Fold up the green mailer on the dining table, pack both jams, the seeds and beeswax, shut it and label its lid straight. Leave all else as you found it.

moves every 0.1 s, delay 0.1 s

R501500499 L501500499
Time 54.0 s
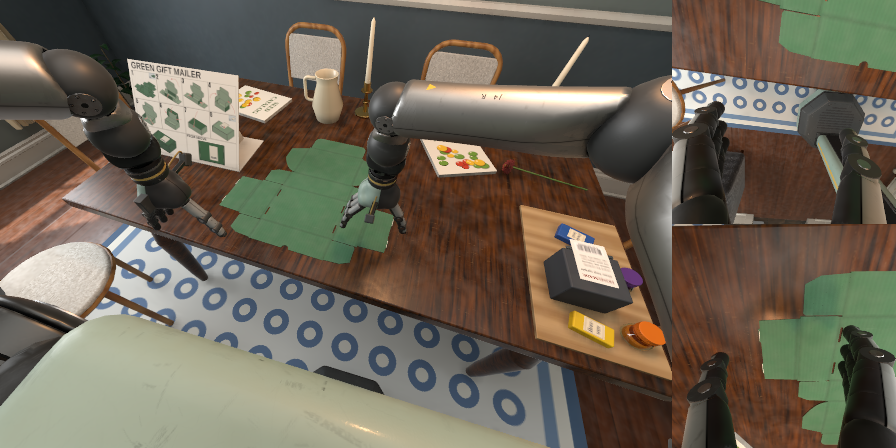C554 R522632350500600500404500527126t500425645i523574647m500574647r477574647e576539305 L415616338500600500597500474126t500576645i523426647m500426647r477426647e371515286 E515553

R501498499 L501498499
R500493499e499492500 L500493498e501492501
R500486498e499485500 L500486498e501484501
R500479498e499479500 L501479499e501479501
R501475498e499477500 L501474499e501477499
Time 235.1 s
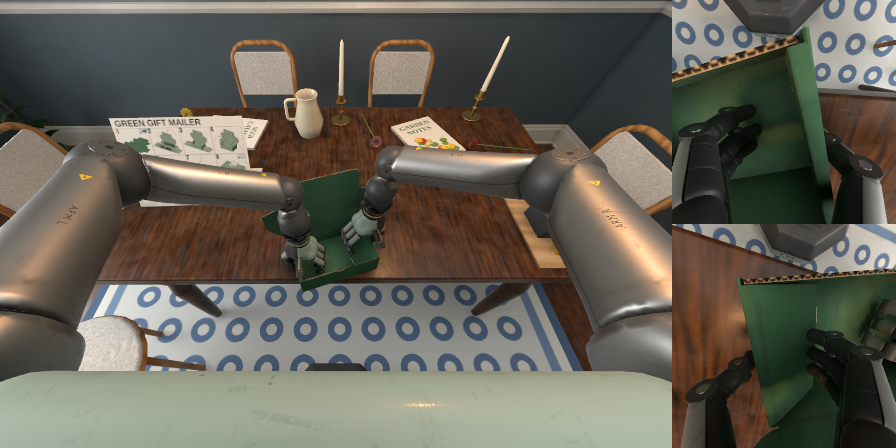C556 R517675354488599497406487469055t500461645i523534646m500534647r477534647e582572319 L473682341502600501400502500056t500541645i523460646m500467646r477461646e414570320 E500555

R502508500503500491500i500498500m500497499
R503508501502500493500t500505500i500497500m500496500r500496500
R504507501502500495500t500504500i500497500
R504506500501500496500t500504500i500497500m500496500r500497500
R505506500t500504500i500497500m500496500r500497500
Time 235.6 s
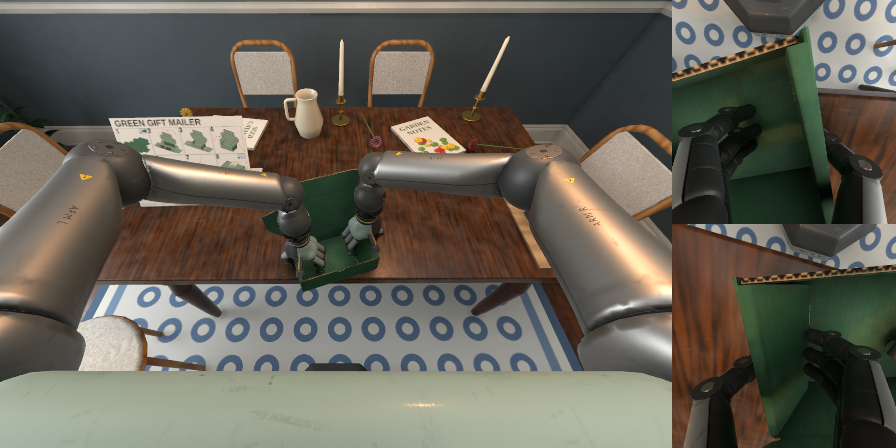C556 R519678354501600501405502469043t500469644i523532646m500530646r477530646e574573320 L473682341502600501400502500056t500541645i523460646m500467646r477461646e414570320 E500555

R504506500i500496500m500496500r500496500
R503505500t500503500r500496500
R502504500t500503500i500497500m500496500r500496500
R502503500t500503500i500497500
R501503500t500503500i500497500m500497500r500497500
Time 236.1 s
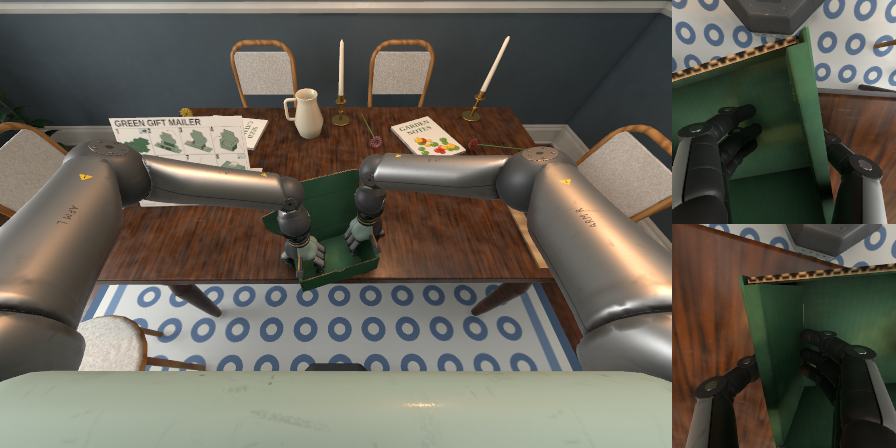C556 R520680355502600501405503469035t500473644i523527646m500526646r477526646e574574320 L473682341502600501400502500056t500541645i523460646m500467646r477461646e414570320 E500555

Rt500503500i500497500m500497500r500497500
R500502499i500497500m500497500r500496500
Rt500503500m500496500
Ri500497500r500496500
Rt500503500m500496500
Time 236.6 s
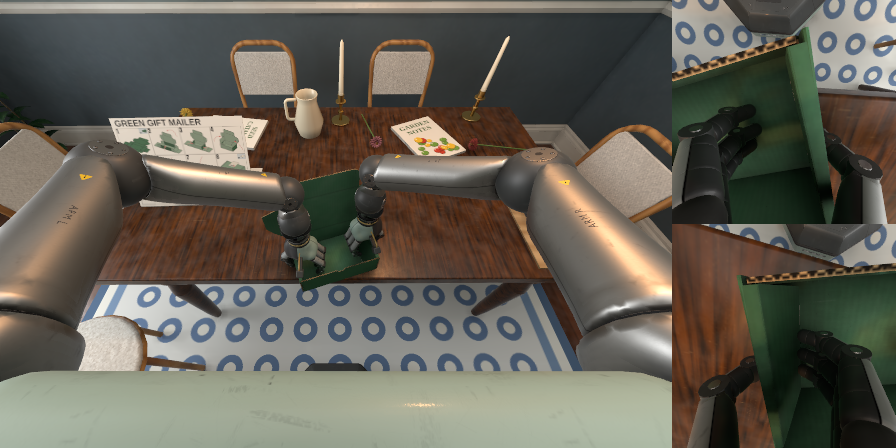C556 R520680355502600501405503469028t500477644i523524646m500523646r477523646e574574320 L473682341502600501400502500056t500541645i523460646m500467646r477461646e414570320 E500555

Rt500504499i500497500m500496500r500496500
Rt500505498i500496499m500495499r500495499
R502501500t500507498i500496499m500495499r500494499
R503501501t500507498i500496499m500494499
R504501502500500501500t500508498i500495499r500494499
R505501502m500493499
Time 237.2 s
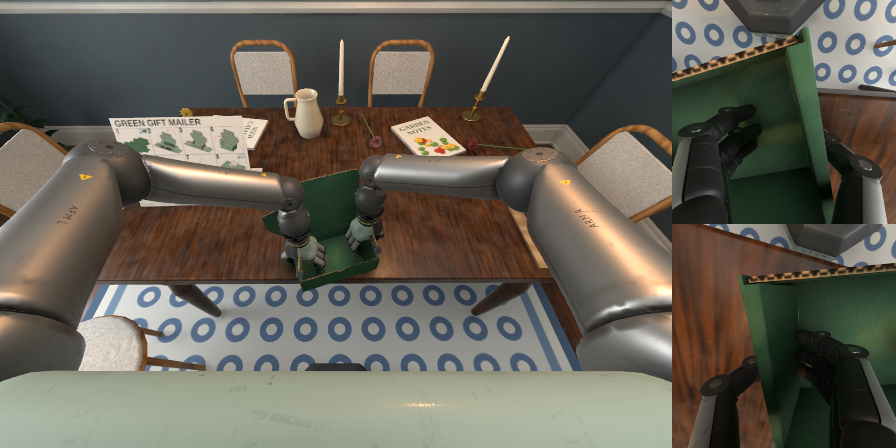C556 R521680355502600501405502469024t500479644i523521646m500521647r477521646e574574320 L473682341502600501400502500056t500541645i523460646m500467646r477461646e414570320 E500555

R506501502500500501500t500509497i500494499m500492498r500492498
R507501503i500493498m500491497
R507501503499500501500t500509497i500492498m500490497r500490497
R506501503499500502500
R505501503499501503500t500509497i500491498m500489497r500489497
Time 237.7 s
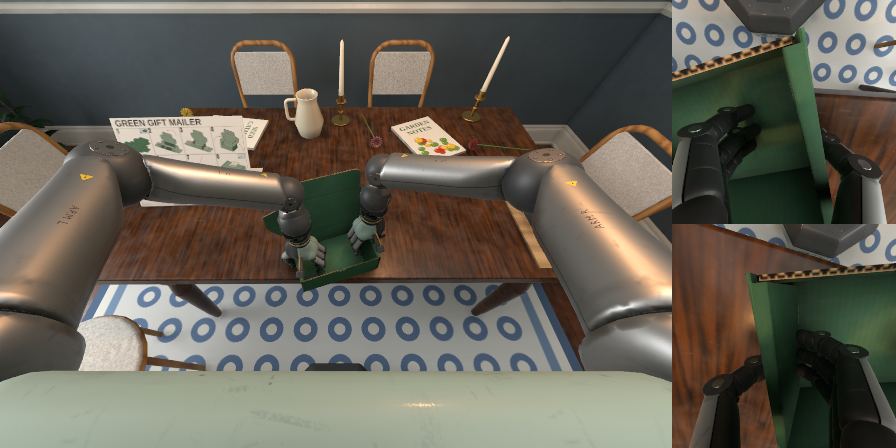C556 R522680355499600500405499468022t500481644i523522647m500521647r477521647e576574320 L473682341502600501400502500056t500540645i523459646m500466646r477460646e414570320 E500555

R505501503499501503500t500510496i500490497m500488496
R505501503499500503500r500488496 Lt500496499
R505500503499500503500t500511496i500490497m500487496 Lt500497500i500500501m500500501r500500501
R504500503499501504500i500489497r500487496
R504500502499501504500t500512496i500489497m500487496r500487496
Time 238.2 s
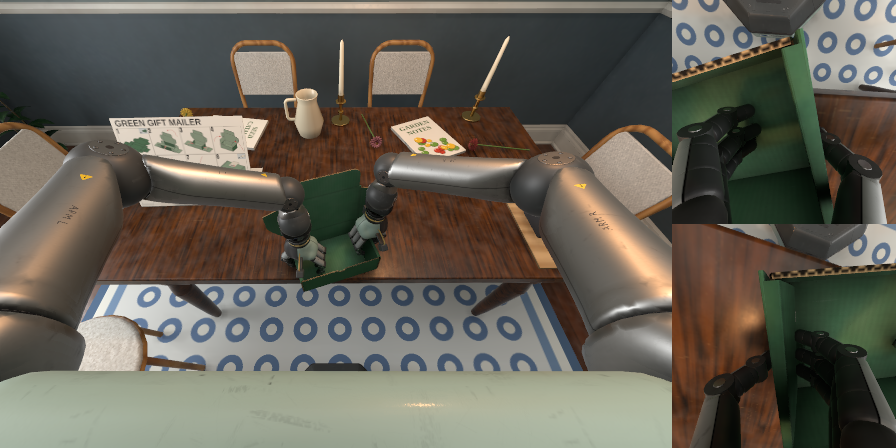C556 R522680356492600497406492468017t500484643i523519646m500519646r477519646e579575319 L473682340503600501400503500056t500540645i523459646m500466646r477460646e414570320 E500555

R503499502500500503500t500512495i500489496m500487495r500487496 Lt500496499
Rt500512495i500489497m500487496r500487496
Rt500512495i500490497m500487496r500488496
Rt500512495i500493498r500491497
Rt500514494i500493498m500491497r500491497
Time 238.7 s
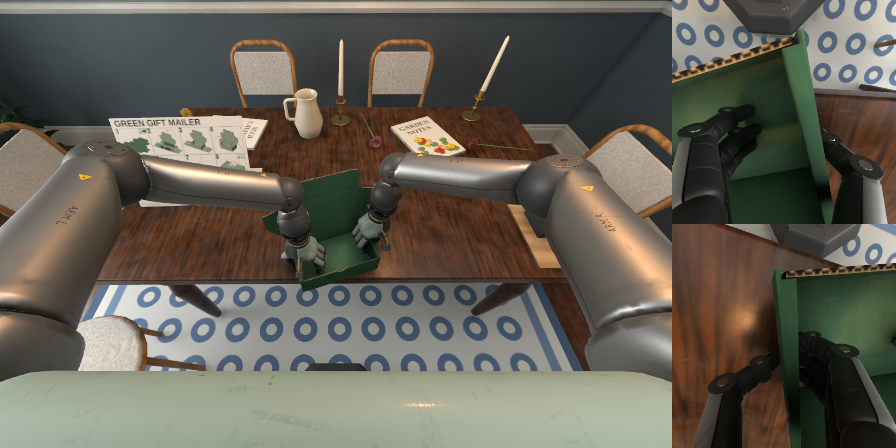C556 R523681356489599496406488468005t500489642i523511645m500511645r477511645e582575318 L473682340503600501400503500056t500540645i523459646m500466646r477461646e414570320 E500555

R499500501501500499500t500515494m500491497r500491497
R499502501501500497500t500516493i500492497m500490496r500490496
R499504500502501496500t500517492i500491496m500489496r500489496
R499506500502500495500t500517491i500490496m500488495r500488495
R499508500502500495500t500518491i500490496 Lt500497500
R499509500502500494500
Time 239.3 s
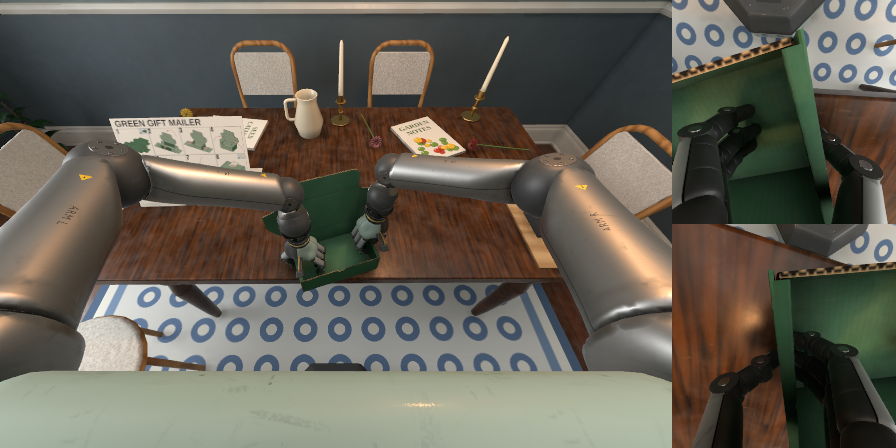C556 R523681356494600498405494468004t500489642i523511644m500510645r477510645e579575319 L473682341503600501400503500056t500540645i523459646m500466646r477461646e414570320 E500555

R499510500501500495500t500519490i500489496m500487495r500487495
Rt500522488 Lt500496500
hold
hold
R500508500t500518490i500491497m500490496r500489496 L497504494499494504500
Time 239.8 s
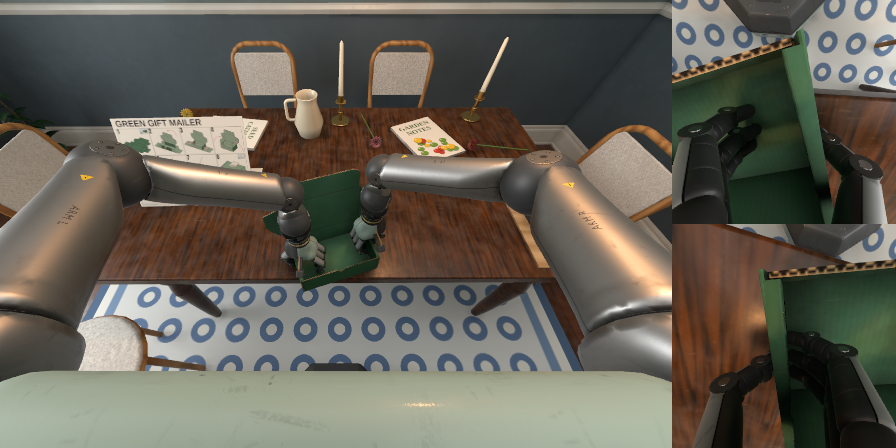C555 R523681357500600500405500469003t500489642i523510644m500510645r477510645e576575321 L473682341503600501400503500056t500540645i523460646m500466646r477461646e414570321 E500555

R500507500t500515493i500493498m500491497r500491497 L497496494499487504500
R500505500t500513494i500494498m500493498r500493498 L497490497500485503500t500498500i500501500m500497500
R500504499t500511495i500495499m500494498 L498484500500485502500t500502500i500503500m500496500r500502500
R501503498t500509496i500496499m500494498r500494498 L499480499500487501500
Rm500495499 L499486498
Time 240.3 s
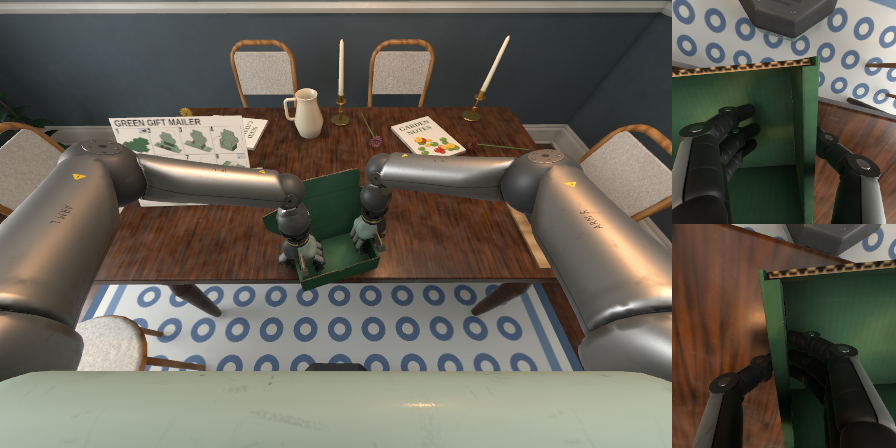C556 R523681356500600500405500469004t500489642i523511645m500510645r477511645e576574320 L471678339500600500402500479055t500537645i523460647m500464647r477460647e413569320 E500555

Rt500508497i500497499r500495499 L500495499500498500500
L500501499
hold
R500501499500500500500 L500501499
hold
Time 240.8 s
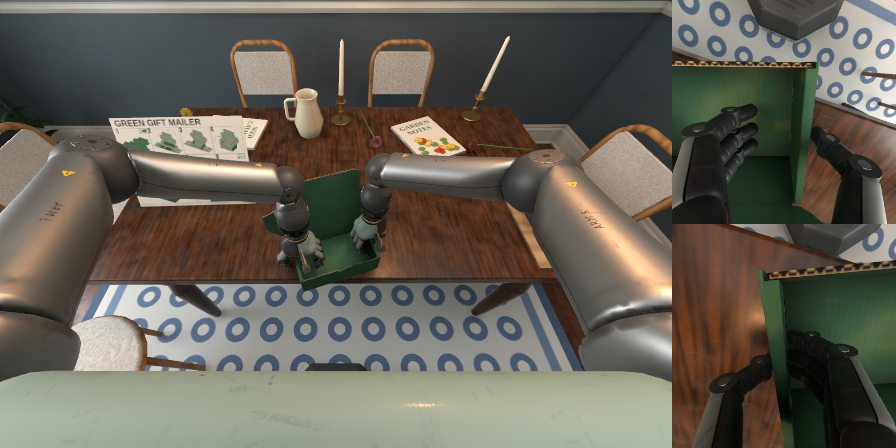C556 R523681356500600500405500469005t500488643i523511645m500511645r477511646e576574320 L471674338500600500404500472059t500539645i523462647m500462647r477461647e411567319 E500555

hold
hold
hold
R501502498 L500496499500498500500
R501503497 L500490499500496499500
L500479497
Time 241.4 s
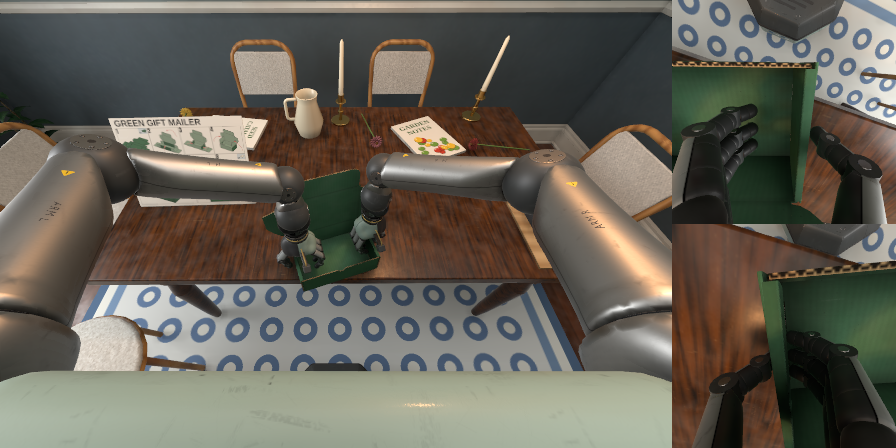C556 R523680356500600500405500469005t500488643i523511645m500511646r477511646e576574319 L471673338500600500404500471059t500539645i523462647m500462647r477461647e411567319 E500555

L500468495501499500500
L500463494e495473501
R503503498500501500500 L499466494t500498500i500502500m500502500r500502500e498467502
R516503500500506500500 L495476494500500499500t500495500i500505500m500505500r500505500e491476499
R531503501500511499500 L491487492500500498500t500491500i500509500m500509500r500509500e485487494
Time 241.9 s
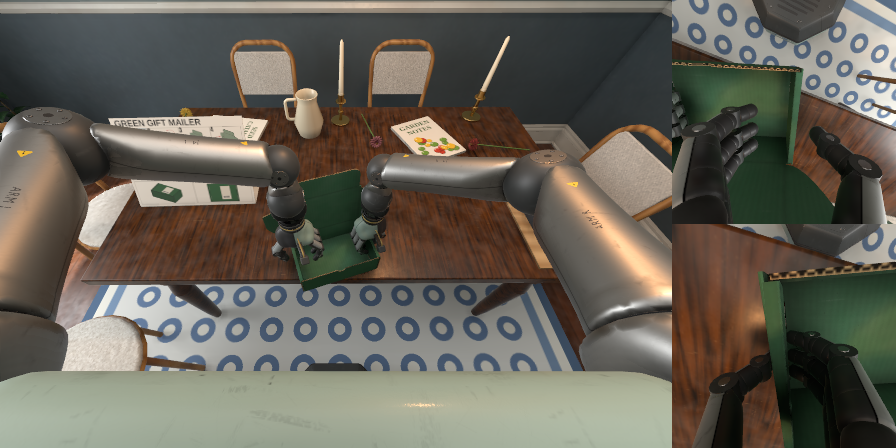C556 R523680356500600501405500469005t500488643i523511645m500511646r477511646e577574319 L471656336501600501405501469059t500539645i523462647m500462647r477461647e408555319 E500555

R538503502500512499500 L489494492500500497500t500489500i500511500m500511500r500511500e481494492
R540503503500513500500 L489494492501500497500t500498500i500501500m500501500r500501500e481497490
R539503503500513500500 L489494492501500497500t500494498i500503499m500503499r500503499
R540502503500514500500 L489494492501500497500t500498500i500502500m500502500r500503500
R540503503500513500500 L489493493501500497500t500495500i500505500m500505500r500506500
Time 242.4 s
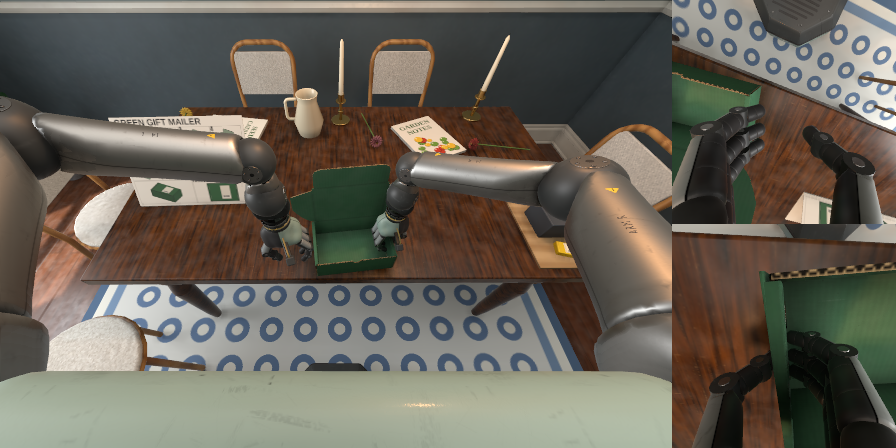C556 R541680357500600501400500490005t500488643i523511645m500511646r477511646e590573315 L466650332506600502405506469043t500531645i523470647m500470647r477469647e397551315 E500555

R538503503500513499500 L489494493501500497500i500505500
R539503502499513499500 L489494492501500497500t500496499i500502499r500502499
R539503502499513500500e515496492 L489494492500500497500t500499500i500501500r500502500
R539503502500514500500 L489494492500500497500i500501500m500501500r500501500
R539503502500513499500i500497500 L490494493501500497500
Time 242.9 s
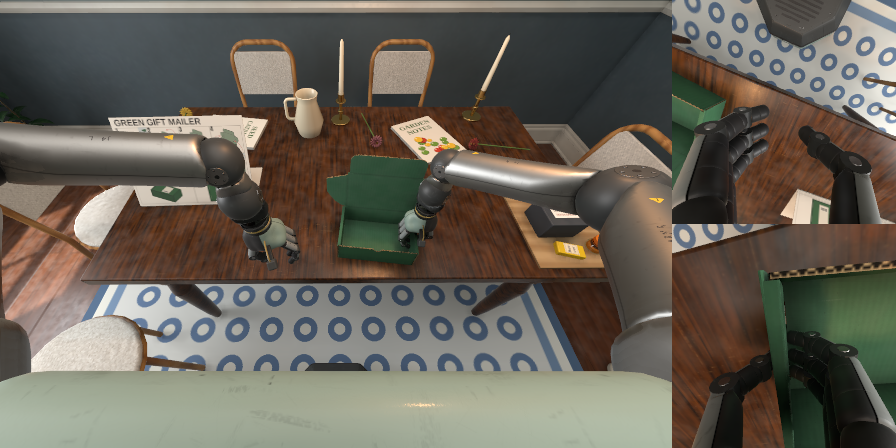C556 R562680360500600500401500515005t500488643i523511645m500511646r477511646e602573309 L460647329512599504406513469033t500526644i523475646m500475647r477475646e386550308 E500555

R539503502500513499500r500494498 L490494492501500497500
R537503502500513500500t500506498i500498500m500496499r500496499 L489494493501500497500
R522502501500508500500t500502499i500499499m500499499r500499499 L494496496
R510502500t500499500i500500499m500501500r500501500 L498499498
Ri500501499
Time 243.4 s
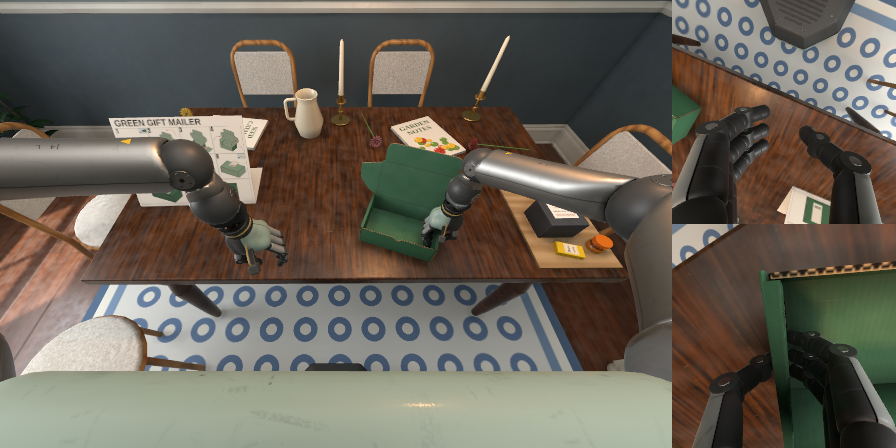C556 R579680361500600500407500536006t500488643i523511646m500511646r477511646e609572304 L455643326517598506407518469033t500527645i523475646m500475647r477475647e377550300 E500555

Rt500499500i500501500m500501500r500501500
Rt500499500i500502500m500501500r500501500
Rt500497500i500503500m500503500r500503500
Rt500493500i500507500m500508500r500509500
Rt500493501i500507501
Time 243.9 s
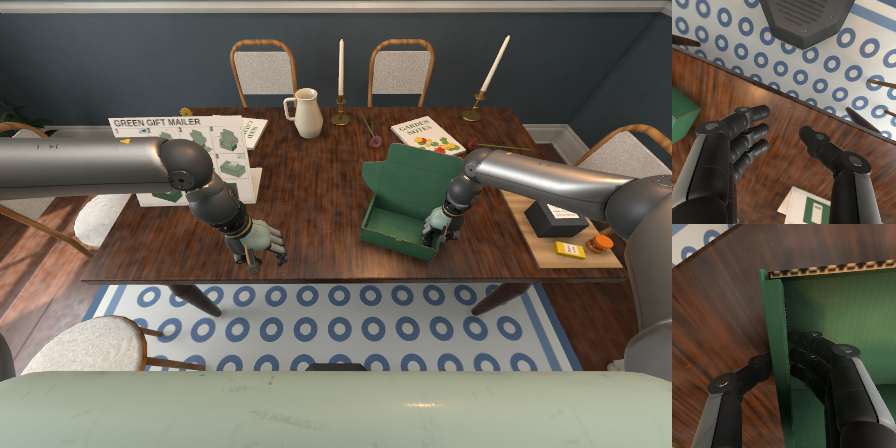C556 R580681361501600500407501536010t500486643i523513645m500513646r477513646e608572304 L455643325517598505407518469033t500527645i523476646m500475647r477475647e377550300 E500555

Rt500494501
Rt500496502m500503501r500503501
Rt500497501i500502501
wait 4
R500500499
R500499499
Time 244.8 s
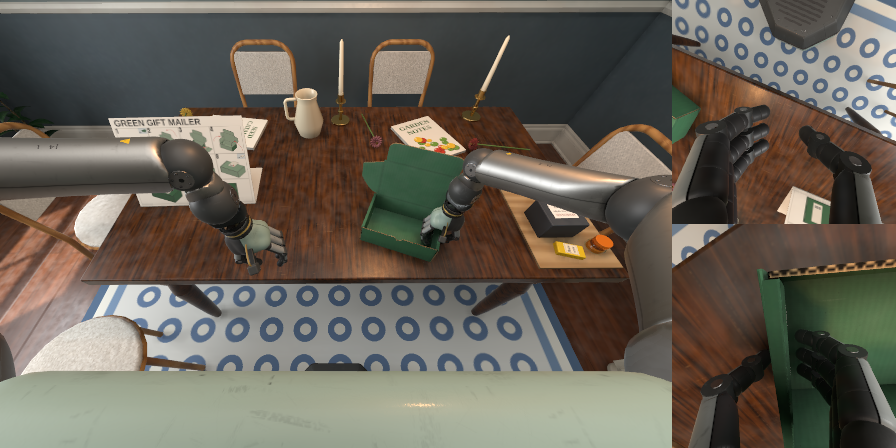C556 R580681361501600500407501536026t500478645i523521647m500521647r477522647e608572304 L455643325517598505407518469033t500527645i523476646m500475647r477475647e377550300 E500555

Rt500498500i500502500m500502500r500501500
R500498499t500495500i500505500m500505500r500505500
R499497499t500493500i500507500m500507500r500506500
R499492499
R499485499i500503500m500503500
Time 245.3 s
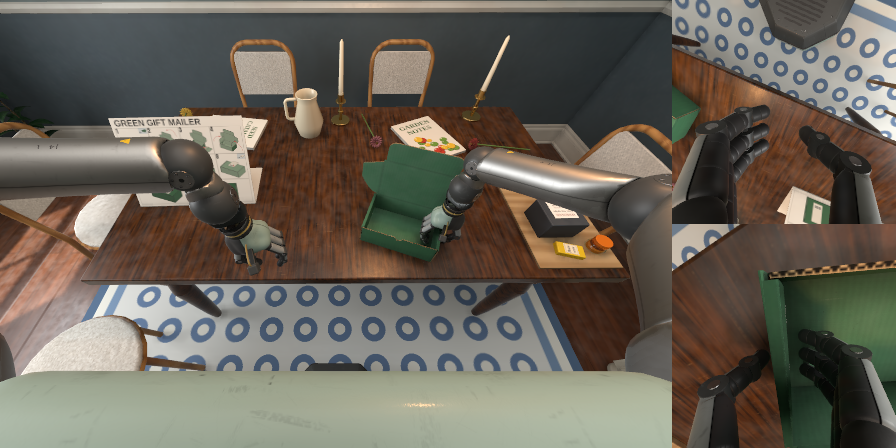C556 R579679361501600500407501536035t500473645i523526647m500526647r477526647e609572304 L455643325517598505407518469033t500527645i523476646m500475647r477475647e377550300 E500555

R498474500
R496467501
R497472500
R499482500 L499501499501501500500
R499493499
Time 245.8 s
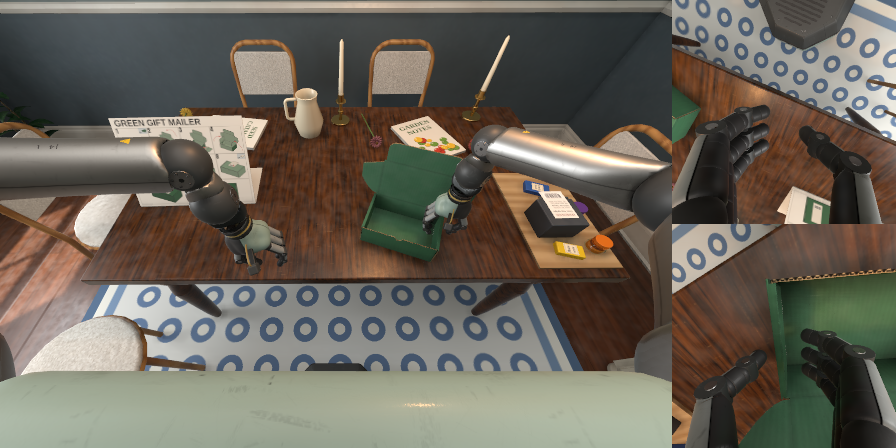C556 R578665362501600500407501536040t500470645i523528647m500528647r477528647e612566303 L455643325517598506406518469033t500527645i523476646m500475647r477475647e377550300 E500555

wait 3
R500500499
hold
R500499499
hold
hold
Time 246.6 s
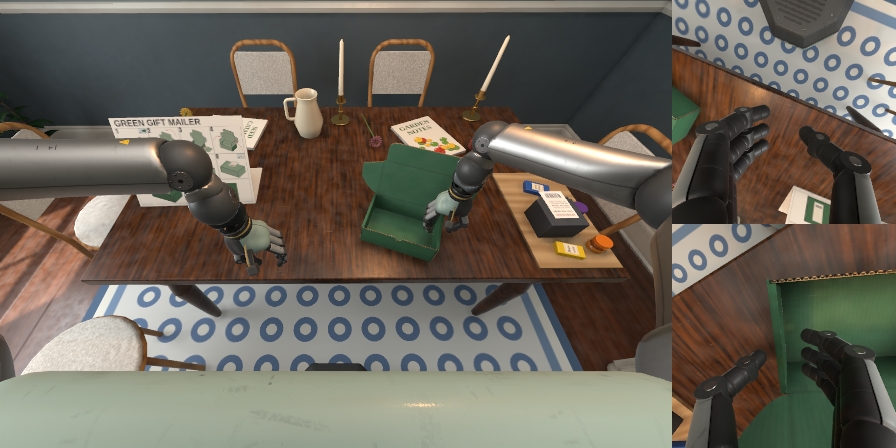C556 R578664362501600500407501536040t500470645i523528647m500528647r477528647e612565303 L454643325517598506406518470033t500527645i523476646m500475647r477475647e377550300 E500555

hold
R499497499 L498500499501504499500
R499494499t500499500i500502500m500502500r500502500 L496499498503507499500
R499493498t500495500i500505500m500505500r500505500 L495499497504510498500
R499494497t500492500i500509500m500509500r500508500 L494499497505512498500
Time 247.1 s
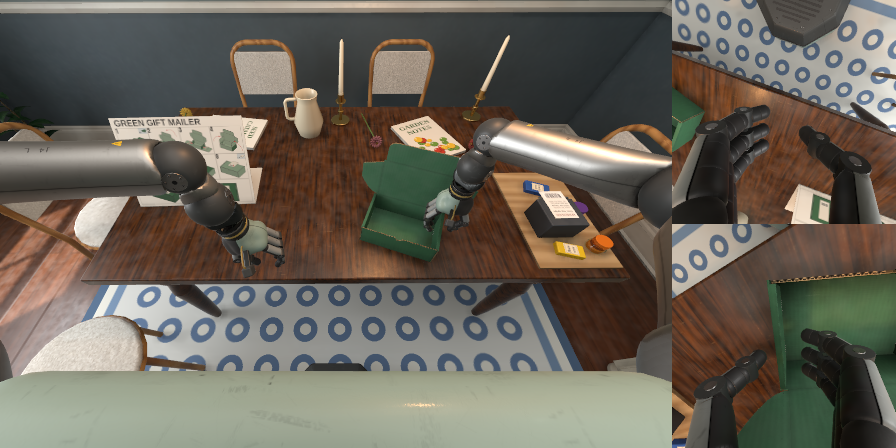C556 R578662362501600500407501536041t500470645i523528647m500528647r477528647e612564303 L453643325519598508405520478033t500527645i523476646m500475647r477475647e375550298 E500555

R500495497t500489500i500511500m500511500r500511500 L492500497506514497500
R501496498t500488500i500512500m500512500r500512500 L491500498507516497500
R501497497t500489500i500509500m500509500r500510500 L491499497507516497500
R500497497t500493500i500506500m500506500 L492499497507515497500e487499481
R501498497 L493500498506514497500
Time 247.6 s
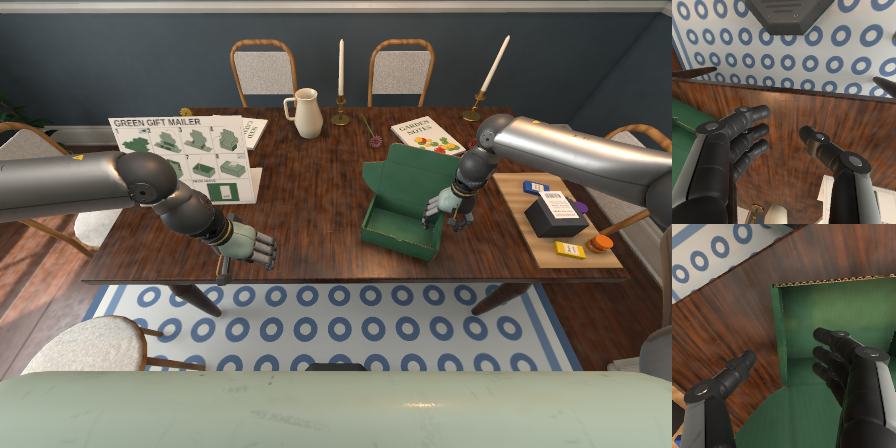C556 R578659361501600500407501536068t500457645i523542647m500542647r477542647e613563302 L449642324527596513404526507033t500527645i523476646m500475647r477475647e367552288 E500555

R501499498 L494500498506513498500
R501499497 L494500498505512498500
L493499498505513498500
R500498498 L493499498505513497500
R500498497 L494500498506512497500
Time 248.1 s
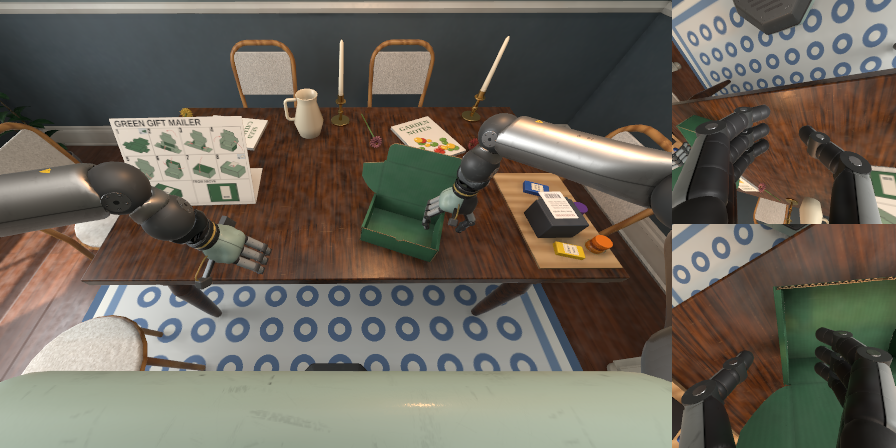C556 R578659360501600500407501536072t500455645i523544647m500544647r477544647e614563302 L446642324534593515410528534033t500527645i523476646m500475647r477475647e361552278 E500555

Re499493502 L494500498506512498500
R501499498 L494500497505513498500
R501498498 L494500498505512498500
R500499497e499495502 L494500498505512497500
R501499497e499493502 L493500498505512497500
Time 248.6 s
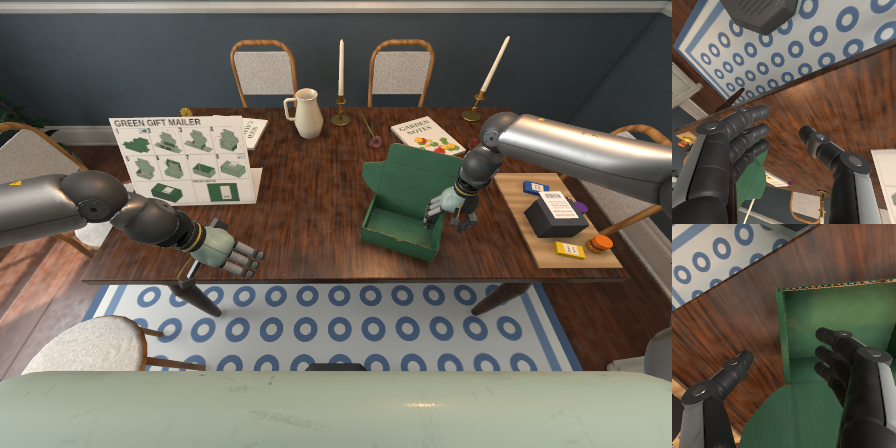C556 R579657359501600500407501536072t500455645i523544647m500544647r477544647e615560301 L443641323542589516422526557033t500527645i523476646m500475647r477475647e357554269 E500555

R501498498 L493499498505512498500
R501499497 L494500498505512498500
R501500497 L494500498505512498500
R501499498 L494500498506512498500
R501498498 L494499499506512497500
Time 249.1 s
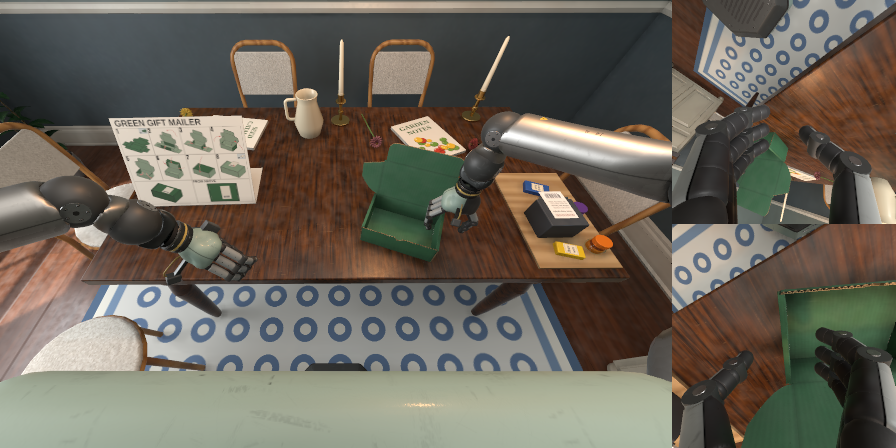C556 R579657358501600500407501536072t500455645i523544647m500544647r477544647e615558301 L439640323549586514439523576033t500527645i523476646m500475647r477475647e355555263 E500555

R501498497 L494500498505513497500
R500499497 L494500498505512498500
R500499498 L494500498505512498500
R501499498 L494500498505512498500
R501499498 L494500498505512498500
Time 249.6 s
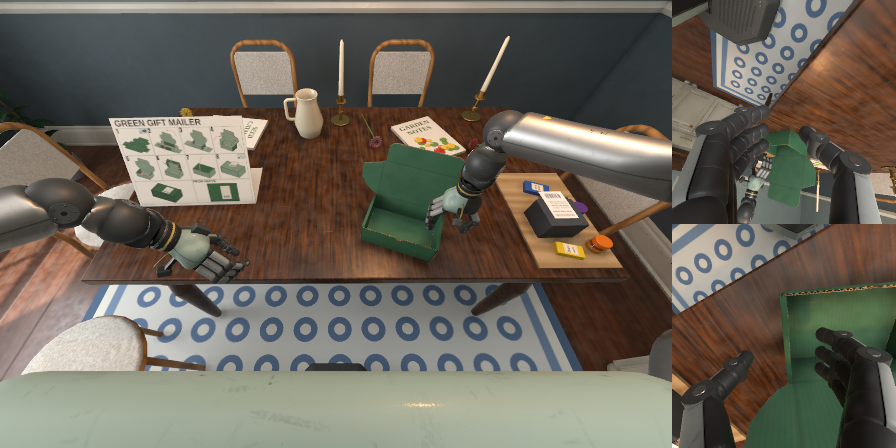C556 R579655358501600500407501536072t500455645i523544647m500544647r477544647e616558301 L436640322556582510460516590033t500527645i523476646m500475647r477475647e354555258 E500555

R501499498 L494499498505512498500
R501498497 L494499498505513498500
R500498497 L494500499505512497500
R500499498 L495500499505512497500
R501499498 L494499498506512498500
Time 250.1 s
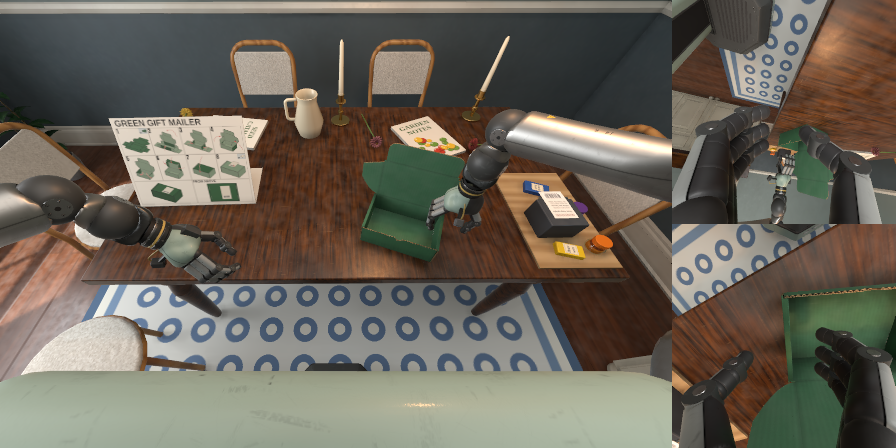C556 R579654357501600500407501536072t500455645i523544647m500544647r477544647e617557300 L432639322562579505483508598033t500527645i523476646m500475647r477475647e353555257 E500555

R501499497 L494499499506512498500
R501499497 L495500499505512498500
L497500498
L499500499501502500500
hold
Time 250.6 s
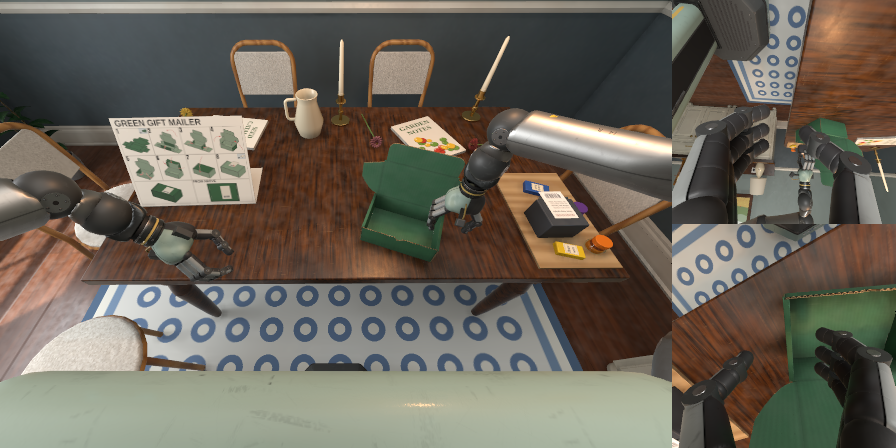C556 R580654356501600500407501536072t500455645i523544647m500544647r477544647e617557299 L430639321564577500500500600033t500527645i523476646m500475647r477475647e353555258 E500555

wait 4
R501501499
hold
hold
hold
R503498484500497501500t500498500i500502500m500502500r500502500
R508496470500493501500e518489483
R519498465500488500500t500498500e522488476
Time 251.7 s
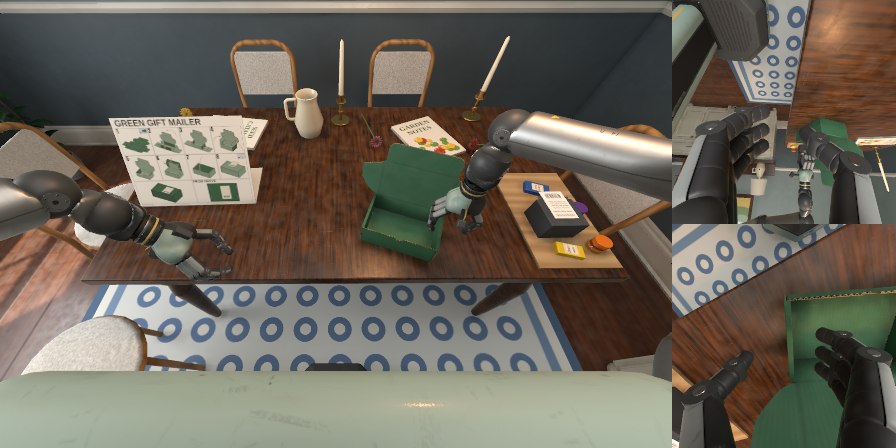C556 R580653353500600500406500534072t500455645i523544647m500544647r477544647e619557297 L430639321564577500501500600033t500527645i523476646m500475647r477475647e354555257 E500555

R529500465500483500500e524493469 L501501498e501497502
R533502467500482500500
R533502469500482500500
R532503470500483500500
R532502470500483500500
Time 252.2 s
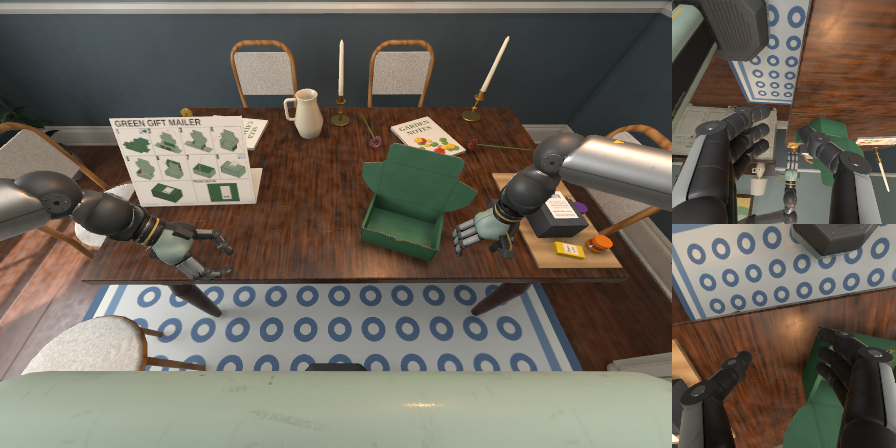C556 R594653336500600500400500505075t500453645i523546647m500546647r477546647e632554280 L430639321564577500501500600033t500527645i523476646m500475647r477475647e353555258 E500555

R531501470500484500500
R532501469499483500500
R532502469499483500500
R531502470500483500500
R531502470500483500500
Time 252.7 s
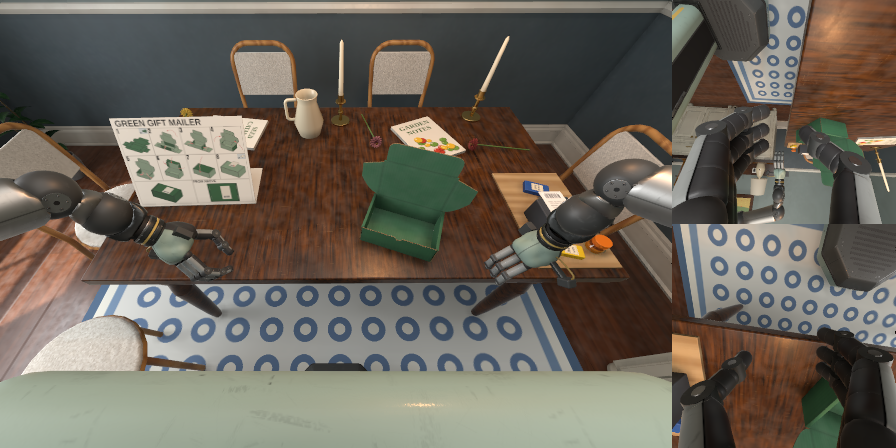C556 R612654319499600500404499473075t500453645i523546647m500546647r477546647e641555258 L430639321564577500501500600033t500527645i523476646m500475647r477475647e353555258 E500555

R531502469500483499500
R532502469500483499500
R532502469500482500500
R531501470500482500500 L500501499
R531501470500483500500
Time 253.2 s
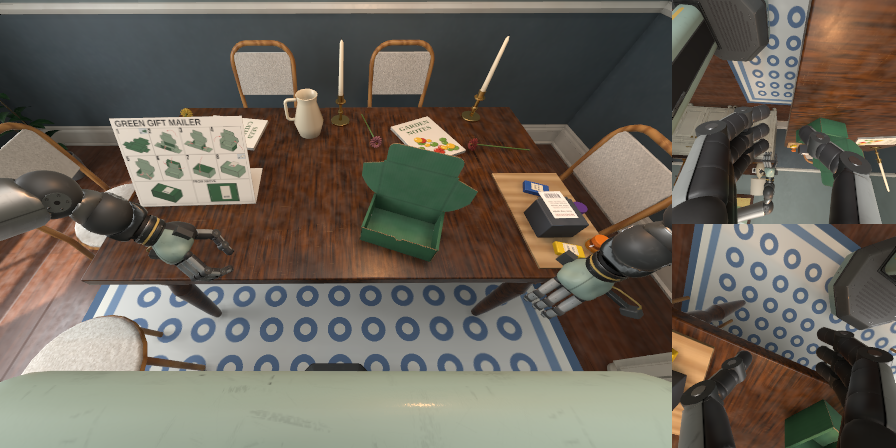C556 R629654303499600500418499443075t500453645i523546647m500546647r477546647e643556237 L430639322564577500501500600033t500527645i523476646m500475647r477475647e353555259 E500555

R531502470500483500500
R531502469500483499500e495503469
R531502469500483499500e495502472
R531502470500483500500e495496476
R531502470500483500500
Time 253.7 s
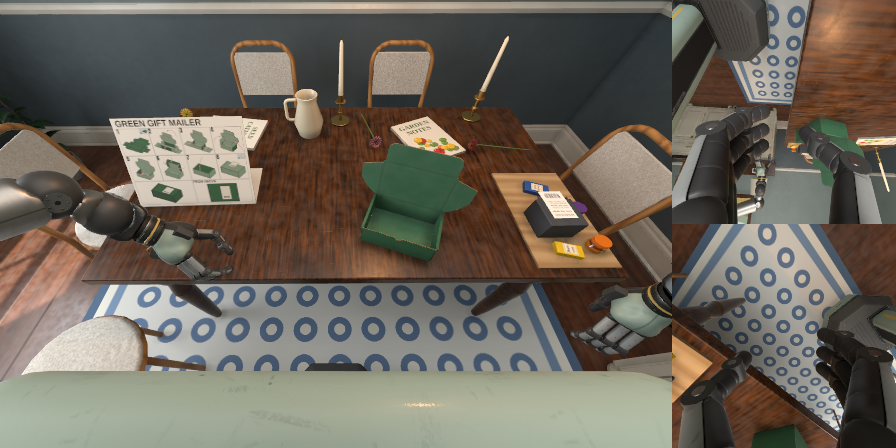C556 R646655286500600500440500420075t500453645i523546647m500546647r477546647e641557219 L430639322564577500501500600033t500527645i523476646m500475647r477475647e353555259 E500555

R531501470500483500500
R531501470500483500500
R529502472500484499500 L500501499499500499500
R517501482500490499500
L499501499500500500500
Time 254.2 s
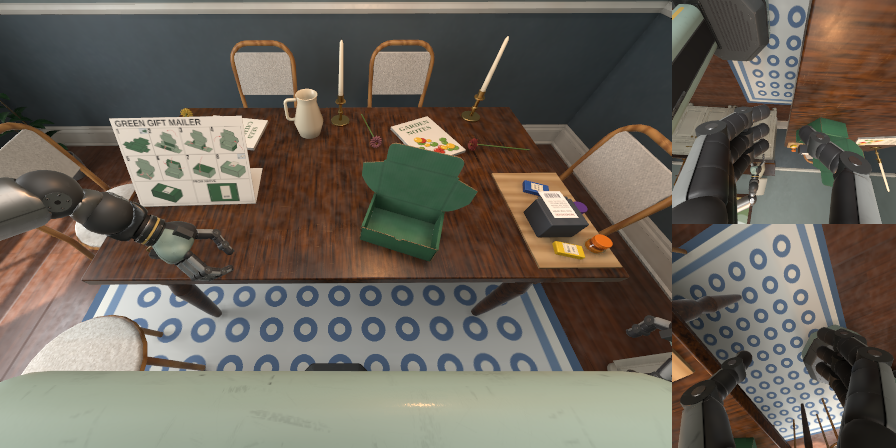C556 R663655271499600500468499405075t500453645i523546647m500546647r477546647e638553210 L430639322565576499501500600033t500527645i523476646m500475647r477475647e353555259 E500555

L499501500
hold
hold
R500501499
L499501498
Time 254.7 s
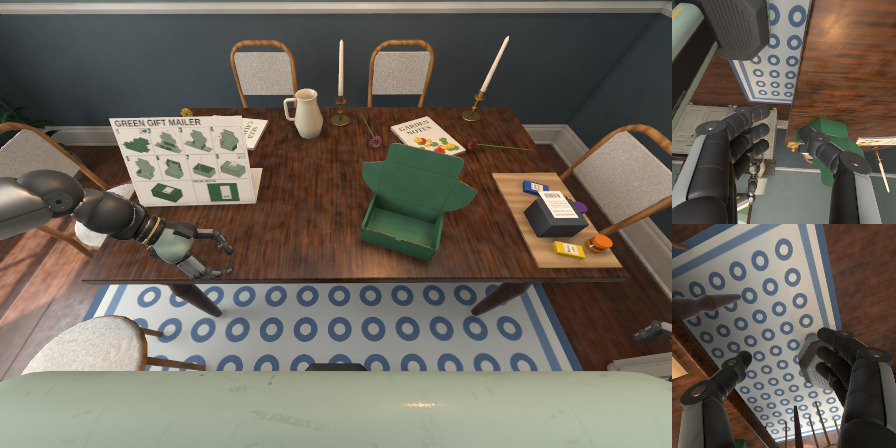C556 R665655269500600500472499404075t500453645i523546647m500546647r477546647e638553209 L430639322564576499501500600033t500527645i523476646m500475647r477475647e353555259 E500555

L499501498
hold
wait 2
B501494504
B504484511
B507473519
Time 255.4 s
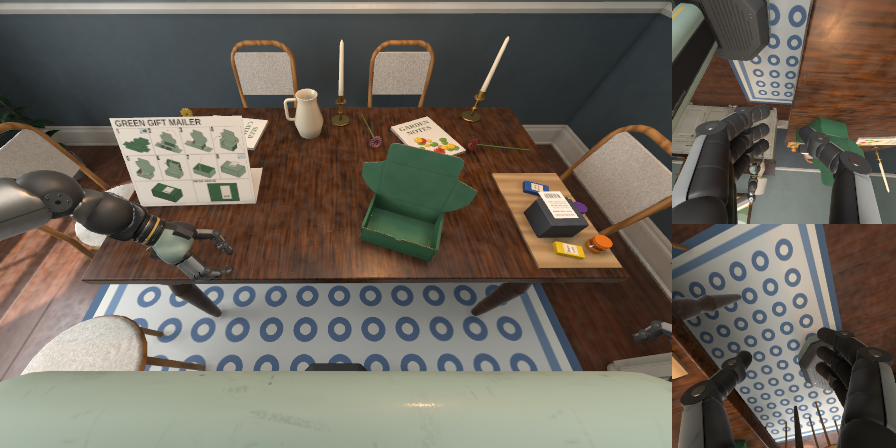C555 R665655269500600500471500404075t500453645i523546647m500546647r477546647e639553209 L430639322565576499501500600033t500527645i523476646m500475647r477475647e354555259 E500555

B510463525
B513453532
B515446537
B517442540
B518440542
